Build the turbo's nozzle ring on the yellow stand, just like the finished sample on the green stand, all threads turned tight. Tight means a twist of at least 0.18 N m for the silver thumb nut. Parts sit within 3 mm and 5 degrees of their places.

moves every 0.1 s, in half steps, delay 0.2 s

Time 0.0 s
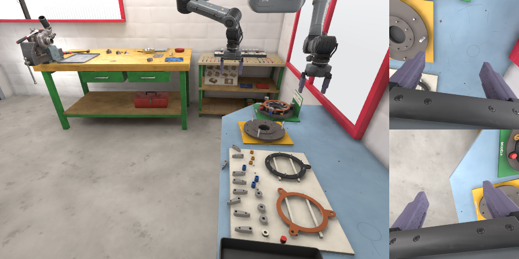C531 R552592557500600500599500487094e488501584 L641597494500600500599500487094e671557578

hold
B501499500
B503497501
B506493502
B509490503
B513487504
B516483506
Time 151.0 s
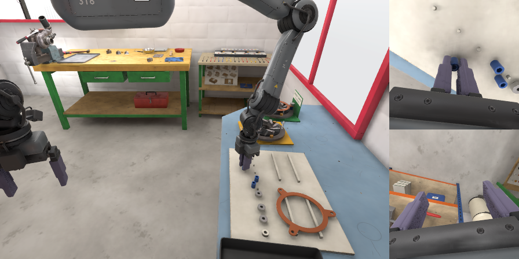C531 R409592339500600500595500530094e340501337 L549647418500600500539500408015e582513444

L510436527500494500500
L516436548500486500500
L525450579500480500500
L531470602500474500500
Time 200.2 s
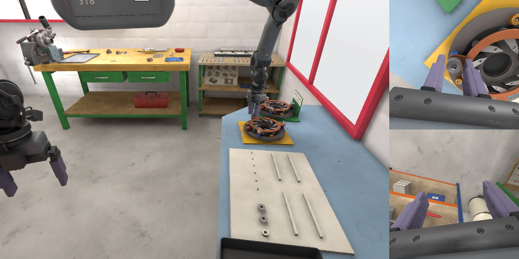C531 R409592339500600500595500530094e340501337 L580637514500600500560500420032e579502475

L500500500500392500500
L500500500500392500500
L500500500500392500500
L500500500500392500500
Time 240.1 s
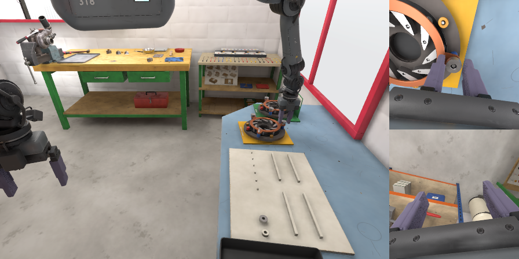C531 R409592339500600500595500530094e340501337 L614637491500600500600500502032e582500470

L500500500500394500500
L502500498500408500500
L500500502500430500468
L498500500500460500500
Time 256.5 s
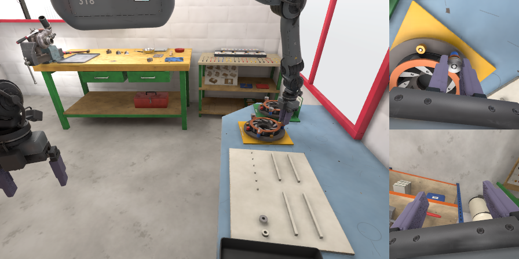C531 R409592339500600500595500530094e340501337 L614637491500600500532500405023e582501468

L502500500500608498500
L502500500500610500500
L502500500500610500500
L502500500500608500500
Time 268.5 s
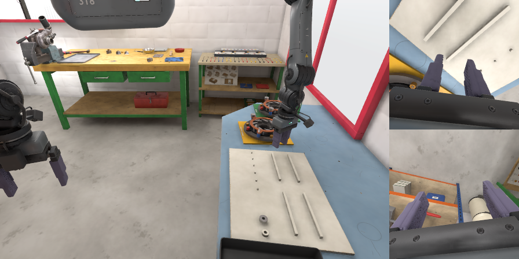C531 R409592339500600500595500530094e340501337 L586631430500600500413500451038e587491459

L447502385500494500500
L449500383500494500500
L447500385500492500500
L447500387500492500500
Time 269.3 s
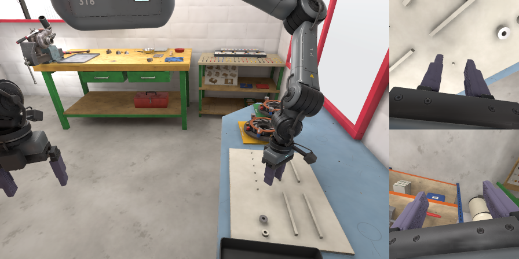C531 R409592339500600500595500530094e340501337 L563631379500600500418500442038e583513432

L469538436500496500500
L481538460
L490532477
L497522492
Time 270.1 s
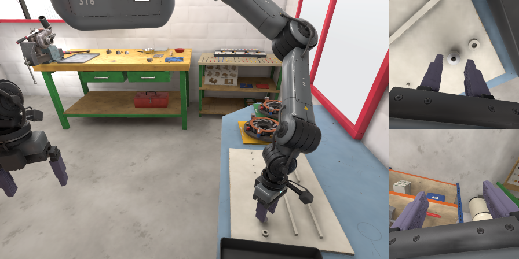C531 R409592339500600500595500530094e340501337 L553643357500600500421500439038e570526412

L498502502
L498508502500502500500
L498516502
L498522502
L498524502
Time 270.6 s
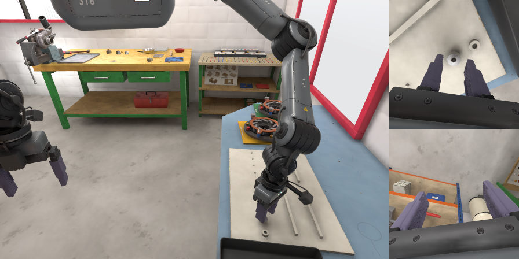C531 R409592339500600500595500530094e340501337 L552644357500600500421500439038e570526412

L500522500
L500514500
L500506500
L500502500
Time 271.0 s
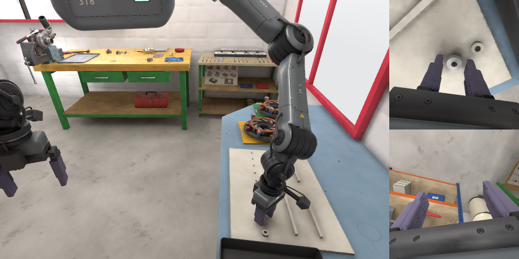C531 R409592339500600500595500530094e340501337 L552649358500600500421500439038e567529411

hold
L500500500500500500462
hold
hold
hold
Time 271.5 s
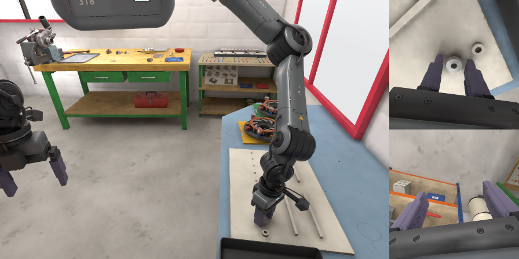C531 R409592339500600500595500530094e340501337 L552650358500600500421500439038e567529411

hold
hold
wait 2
L500494500
L500484500
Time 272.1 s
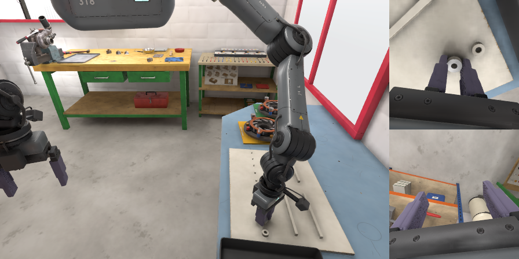C531 R409592339500600500595500530094e340501337 L552650358500600500421500439025e567529411

L500464502
L501444508500494500500
L508434525500478500500
L512436549500460500500
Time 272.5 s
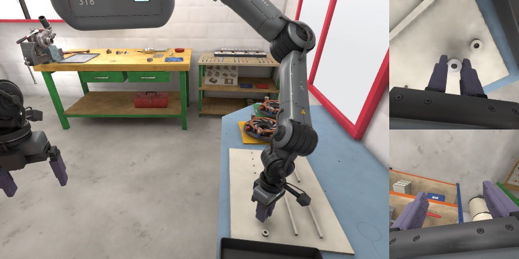C531 R409592339500600500595500530094e340501337 L552644358500600500421500438025e569527412

L516452576500436500500
L520470596500418500500
L524488610500408502500
L525498614500402502500e524458583
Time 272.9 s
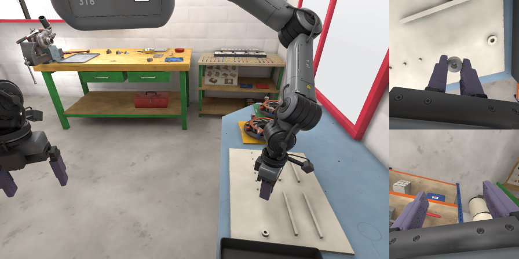C531 R409592339500600500595500530094e340501337 L555631371500600499450500413025e578520425

L525500614500402500500
L524500612500404500500
L525500614500402502500
L527500613500402502500
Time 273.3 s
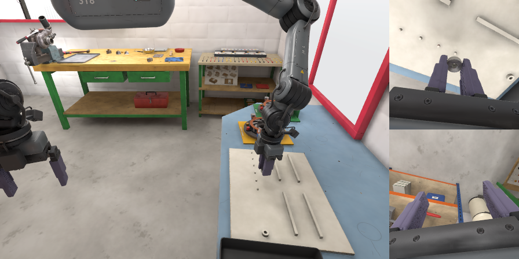C531 R409592339500600500595500530094e340501337 L561630396501600500521500402025e583511444

L527500613500402500500
L525500614500402500500
L524500612500402500500
L526500611500404500500
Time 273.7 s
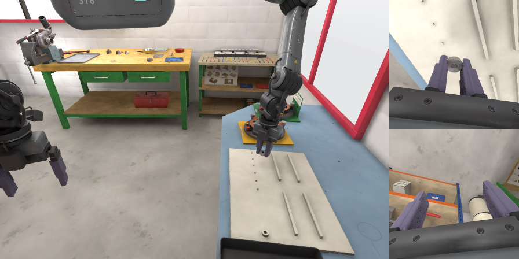C531 R409592339500600500595500530094e340501337 L566630421500600500582500443025e586499457

L525500614500404500500
L525502614500402500500
L524504610500404500500
L523504604500410500500
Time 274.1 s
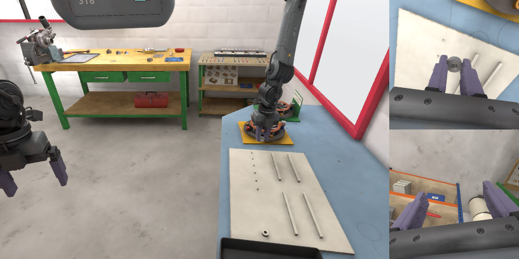C531 R409592339500600500595500530094e340501337 L572631446500600500599500514025e586489463

L521504590500424500500
L516504572500438500500
L510502547500458500500
L506500525500476500500
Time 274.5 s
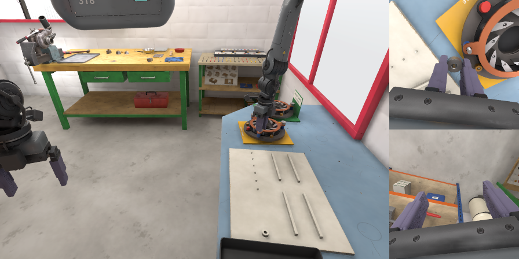C531 R409592339500600500595500530094e340501337 L577631467500600500571500570025e586486465

L502500512500488500500
hold
hold
hold
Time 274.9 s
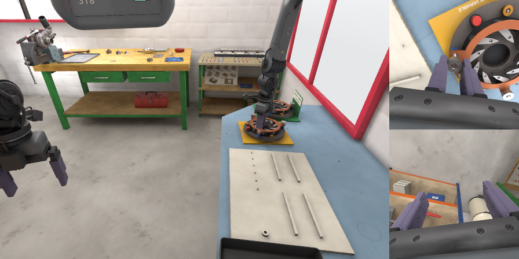C531 R409592339500600500595500530094e340501337 L578632473500600500558500581025e586487466

L502504500
L502506500
L502512500
L500518500
L498518500
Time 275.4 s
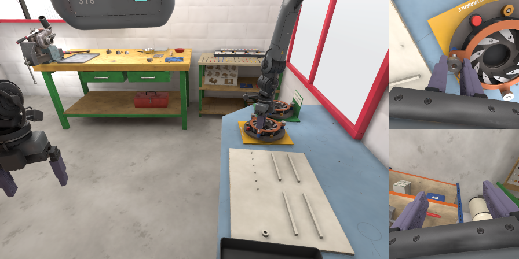C531 R409592339500600500595500530094e340501337 L578632473500600500558500581025e586487466

L502516500
L502510500
L500506500
L502504500
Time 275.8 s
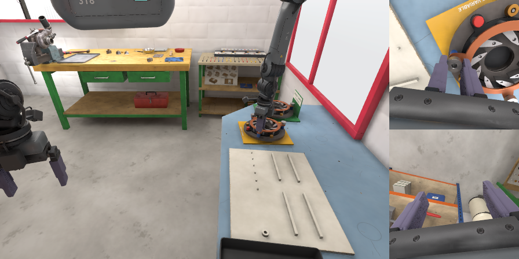C531 R409592339500600500595500530094e340501337 L578636473500600500558500581025e585491467

hold
hold
L502504498500528500500
L504504497500560500500
L504504497500584500500
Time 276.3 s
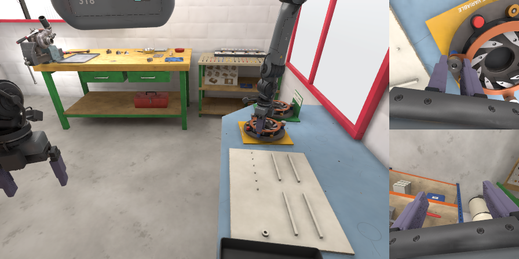C531 R409592339500600500595500530094e340501337 L578636473500600500558500581025e585491467

L504504499500600500500
L504504499500608498500
L504504499500610498500
L504504499500610500500
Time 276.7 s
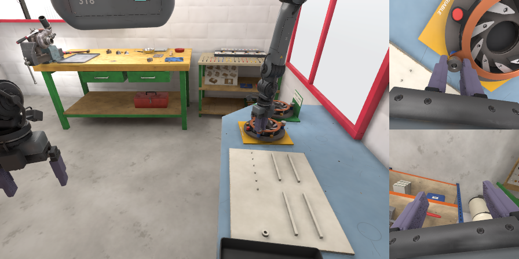C531 R409592339500600500595500530094e340501337 L578636473499600500594500535025e585491466

L504504499500610500500
L504504501498610498500
L504504501498610498500
L504504501500610498500
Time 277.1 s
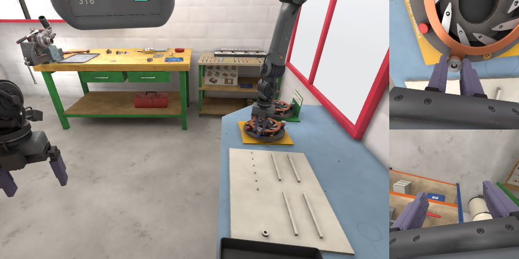C531 R409592339500600500595500530094e340501337 L578636473499600501589501455025e585491466

L504504499500608498500
L506502499500610498500
L506502499500610498500
L506502499500610498500
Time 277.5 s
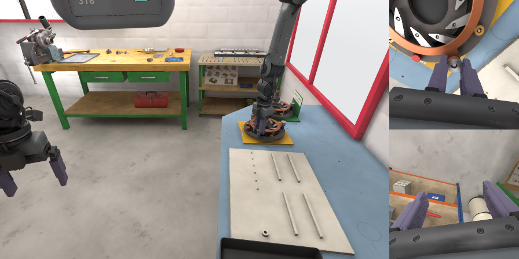C531 R409592339500600500595500530094e340501337 L578637473499600500528500404025e585491466

L506502499500610498500
L504502497498610498500
L504502497498608500500
L504502497500608500500
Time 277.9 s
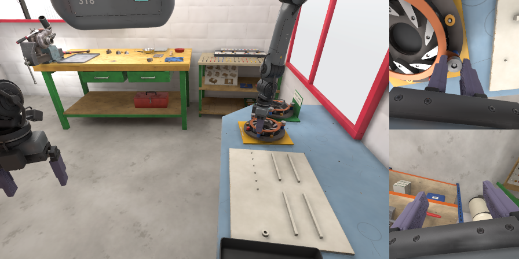C531 R409592339500600500595500530094e340501337 L578637473500600501447500415025e585491466

L504502497500610500500
L504502497498610500500
L502502498498610500500
L501502496500610500500
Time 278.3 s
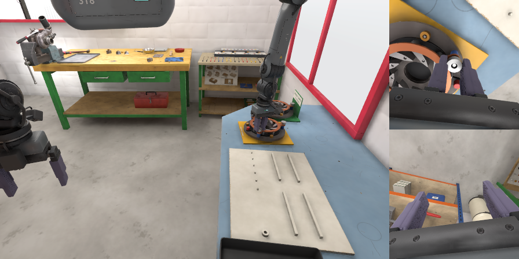C531 R409592339500600500595500530094e340501337 L578637473500600501402500480025e585492466

L501502496500606500500
L500502498498592500500
L500502498498572500510
L500502498500542500507
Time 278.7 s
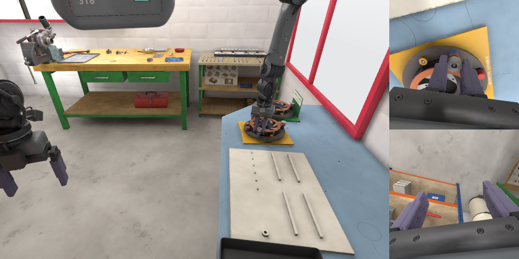C531 R409592339500600500595500530094e340501337 L578637473500600501419500558025e585492466

hold
hold
hold
hold
